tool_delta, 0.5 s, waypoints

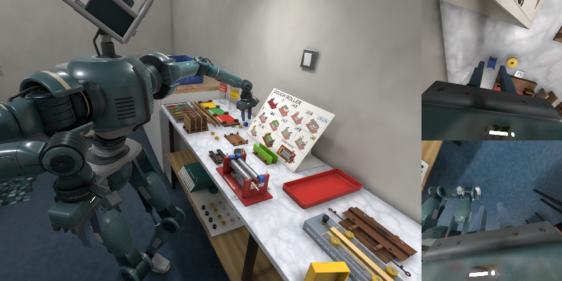R -237 423 332, 1 100 1, -16 1 -99, 25. L 247 540 1309, 14 99 6, -90 15 -42, 33. Base. Camera 597, 2 48 88, 100 -4 0

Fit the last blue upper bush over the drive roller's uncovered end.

R500500500 L498497504500500500500 B500500500
